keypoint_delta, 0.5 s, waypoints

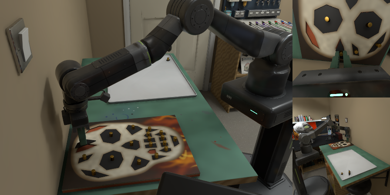R -206 518 613, 0 100 0, 35 0 -94, 11. Base. Camera 571, 0 51 86, 100 0 0

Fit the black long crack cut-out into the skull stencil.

R499501501504499490497499510 B500500500
